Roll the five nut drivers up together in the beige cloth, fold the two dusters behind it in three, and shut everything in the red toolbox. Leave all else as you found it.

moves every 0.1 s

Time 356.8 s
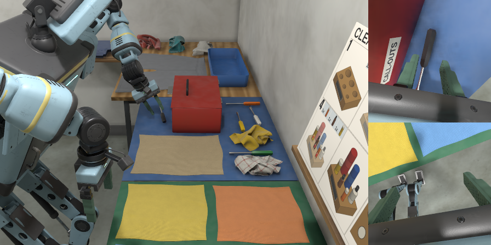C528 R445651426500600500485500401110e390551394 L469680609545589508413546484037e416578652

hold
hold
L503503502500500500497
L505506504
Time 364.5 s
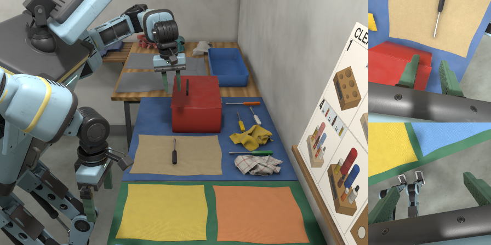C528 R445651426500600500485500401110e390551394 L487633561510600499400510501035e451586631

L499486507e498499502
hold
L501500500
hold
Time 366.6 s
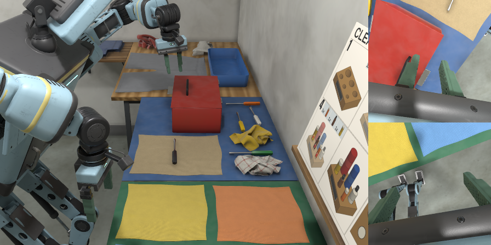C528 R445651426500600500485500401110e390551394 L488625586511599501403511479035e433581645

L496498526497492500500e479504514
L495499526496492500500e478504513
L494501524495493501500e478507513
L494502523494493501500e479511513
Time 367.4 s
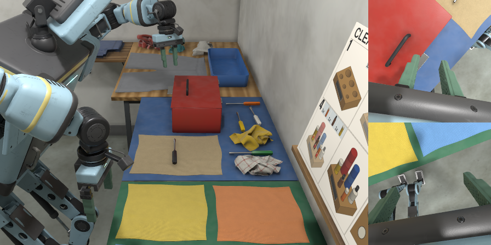C528 R445651426500600500485500401110e390551394 L483627605510599486409503459035e415591656

L494511507489497501500e485524508
L495512502489498501500e488525506
L496513498488499501500e491529505
L497513493487500501500e494529503
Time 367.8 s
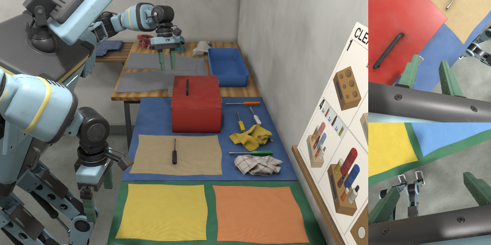C528 R445651426500600500485500401110e390551394 L480632607509594468411494456035e409602659

Re500499500 L498513488487501502500e499530501
L499512483487503502500e502531499
L501510475486505501500e508534496
L502510471486506501500e511533494
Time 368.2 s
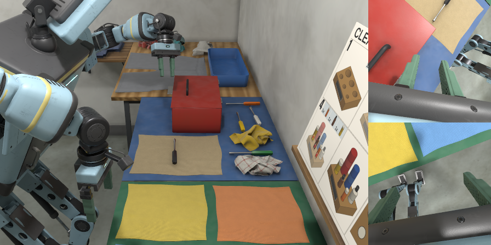C528 R445651426500600500485500401110e390551394 L480637602506588452410485460035e410615658

L503507468487507500500e513531492
L503505465487508500500e518528489
L503502462489510500500e522524487
L503501460490510500500e525520485
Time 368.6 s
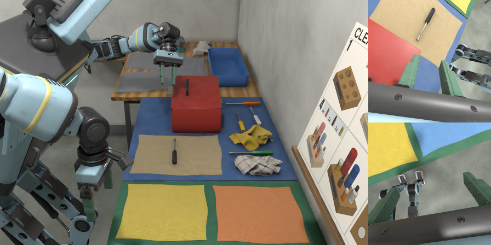C528 R445651426500600500485500401110e390551394 L481640585498576435405477477035e418627654

L503499460492510500500e526516484
L504498462494510500500e528512483
L505498464496510500500e529507482
L505498467498509500500e529503482
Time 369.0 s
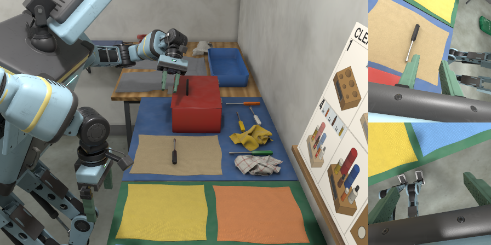C528 R445651426500600500485500401110e390551394 L483639569487569429403476494035e430633646

L506499469501508500500e529500481
L508501472503507500500e529495481
L509500475505507500500e527490482
L509501477507506499500e526487482
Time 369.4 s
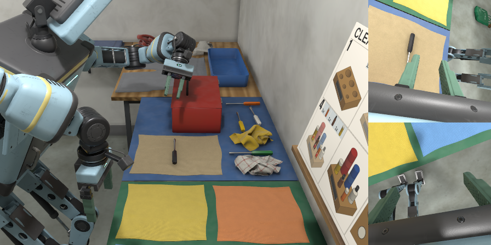C528 R445651426500600500485500401110e390551394 L485639558480571433403475503035e443631638

L509501479508505498500e524485482
L509501482509504498500e522483483
L510501484510503498500e521481483
L510500486510503497500e520480483
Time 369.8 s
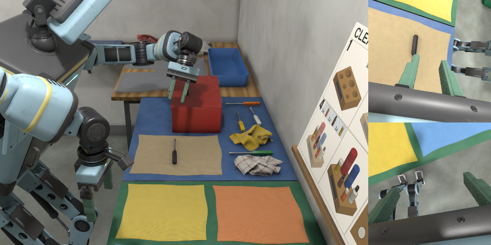C528 R445651426500600500485500401110e390551394 L490640548477581446403477507035e453623630

L509499488510503497500e517478484
L509498490511502496500e516478483
L510498492511502496500e514476484
L511498494511501496500e512477485
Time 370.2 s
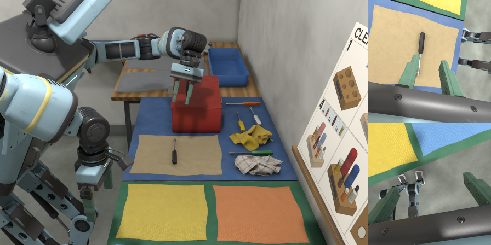C528 R445651426500600500485500401110e390551394 L494639543479589460402481507035e460614623

L511496497511501495500e510476486
L510495498511500495500e508477487
L510495499510500495500e506477489
L510495500510500495500e505478489
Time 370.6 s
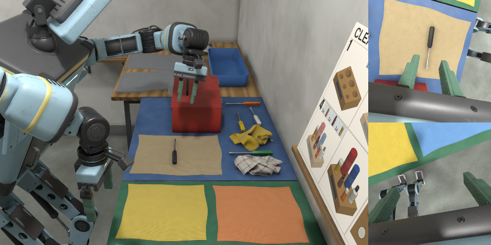C528 R445651426500600500485500401110e390551394 L498637542486596475401487505035e463604617

L509494502509499495500e505479488
L509493503509499496500e503481490
L509494503508499496500e502481491
L508494503507499496500e502485492
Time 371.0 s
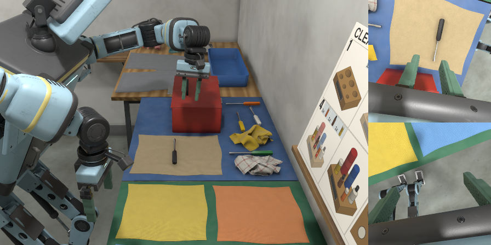C528 R445651426500600500485500401110e390551394 L502635543491599487400491503035e465596613

L508493503506499496500e500484493
L507495504506499496500e500486494
L506494503505499497500e500490495
L504495503504499498500e500493496
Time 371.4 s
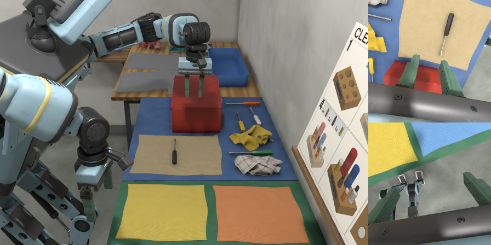C528 R445651426500600500485500401110e390551394 L505632545498600496400498500035e465590610

L504497503503499498500e500494497
L503497502502499498500e499494499
hold
L500500500501500500500
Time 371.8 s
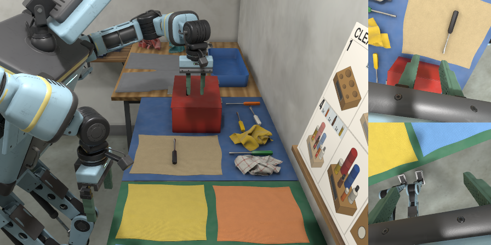C528 R445651426500600500485500401110e390551394 L506630546500600499400500499035e465588609

hold
L500500500
hold
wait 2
R500499498
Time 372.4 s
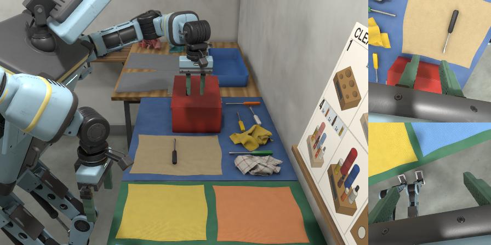C528 R445651426500600500485500401110e390551394 L506631546500600500400500499035e465588609

R501498495501502499500
R501497492501503498500
R501496489501504498500 L500500500
R501495487501505497500e485507491
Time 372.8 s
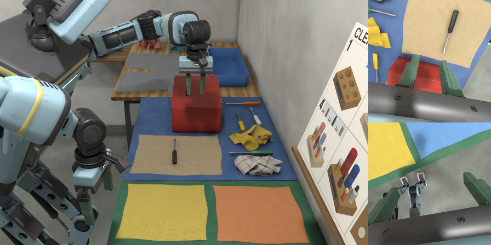C528 R445650422503600501481502402110e387552392 L506631546500600500400500499035e465588609

R501495484501507497500e482509489
R500495482501508497500e480511488
R500495481502508496500e478513487
R500496480503508496500e477515487
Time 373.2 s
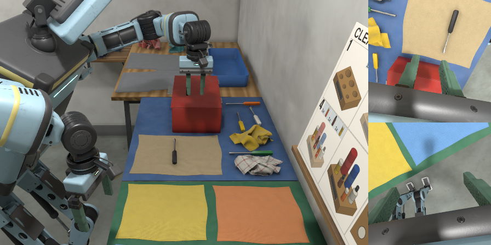C528 R445647414509600503470506405110e378556387 L506630546500600500400500499035e465588609

R500498480503509496500e477518486
R499499480504509496500e477522485
R499501481504509496500e477525485
R499504483505509496500e479529485
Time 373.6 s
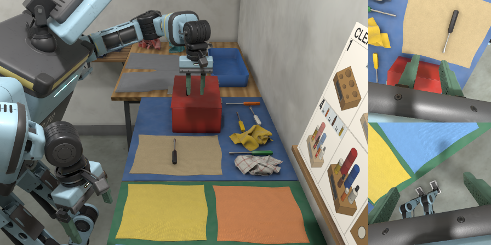C528 R445647406515599507459513410110e368566381 L506630546500600500400500499035e465588609

R500506486506508497500e481533485
R502508489507507497500e485535486
R503511493507506498500e489539486
R505513498507505498500e494540488
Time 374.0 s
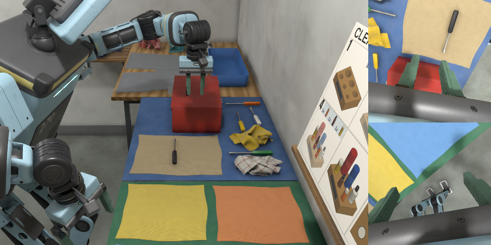C528 R445650401520597515450524417110e361581375 L506630546500600500400500499035e465588609

R508514502508504498500e498544489
R511515507508502499500e505543491
R514515512507500499500e512542493
R516515517506499499500e517541494
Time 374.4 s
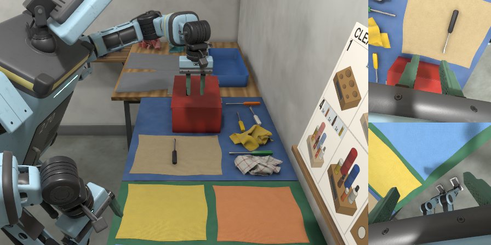C528 R450658405523593527448535422110e362599371 L506631546500600500400500499035e465588609

R520512522506497499500e523539496
R521512526505495500500e528536499
R523509528503494500500e533530502
R524507531501493500500e537524504
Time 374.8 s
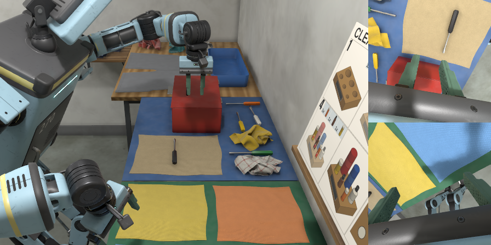C528 R458662414521592534453540422110e374615370 L506631546500600500400500499035e465588609

R526503534500492500500e542520507
R526501535499491499500e545515510
R526499536497491499500e544509511
R526497536495491498500e546503514
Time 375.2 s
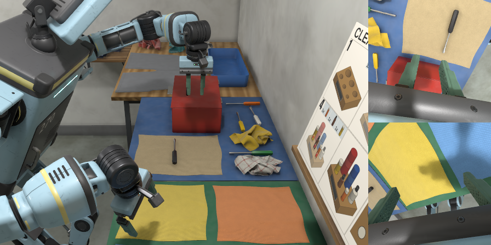C528 R471663431517592535465538415110e393621374 L506631546500600500400500499035e465588609

R526494536494491497500e545498516
R525493534493491496500e542494517
R524492533492491495500e541490519
R524492532491492495500e539486520
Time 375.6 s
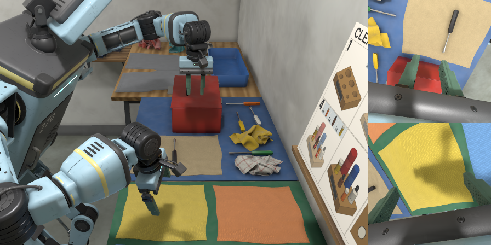C528 R481661444517594528477531408110e412619381 L506631546500600500400500499035e465588609

R522491530490493495500e536483521
R520490527490494494500e532483522
R518489524491494494500e527481520
R517490521491494494500e524480520
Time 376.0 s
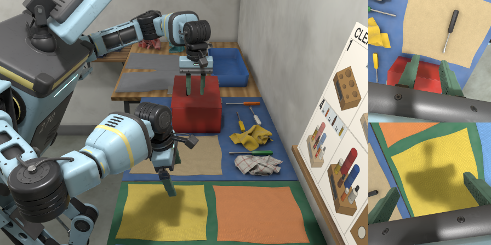C528 R491656457523596515490518402110e426611391 L506631546500600500400500499035e465588609

R515491518491495494500e520481518
R513490516491496494500e517483517
R511492513492497495500e514484516
R510491511494497495500e511485514
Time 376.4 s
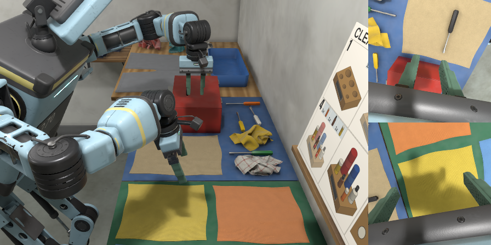C528 R496652463530595504497506400110e434604398 L506630546500600500400500499035e465588609

R507493509495497496500e508487511
R505496506496498497500e505491507
R504496504497499498500
R502498502
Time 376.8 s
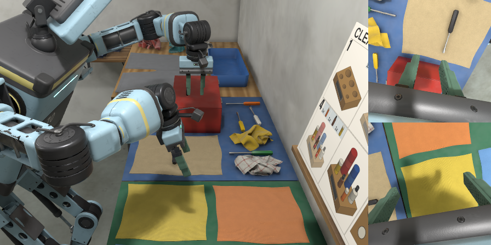C528 R498650466534594500499500400110e437600402 L506631546500600500400500499035e465588609

hold
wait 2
B501504500
B501509500
R501500501 B502516500
